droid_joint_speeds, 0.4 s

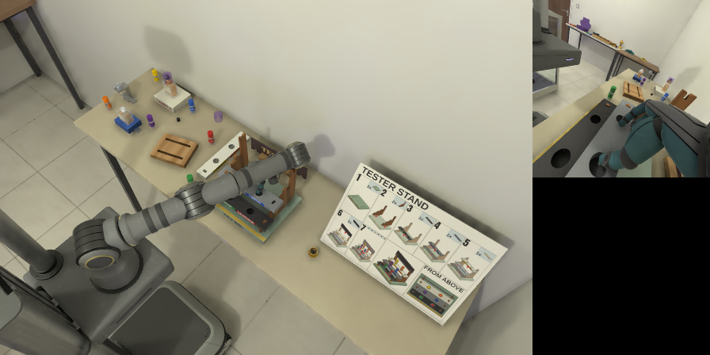R joints 30 77 34 23 0 112 -96, 507 -115 108, -36 3 -93, 0 100 3, 34, tips 14 7 105, 13 69 106, 5 38 53. Torso joints 583. Base. Camera 0 -592 1171, 44 36 -83, 64 -77 0

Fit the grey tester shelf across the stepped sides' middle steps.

[0.00, 0.00, 0.00, 0.00, 0.00, 0.00, 0.00, 0.50, -0.001, -0.024, 0.000, -0.001, 0.028, 0.000, 0.000, -0.001, 0.008, 0.000, 0.000, 0.000, 0.000]
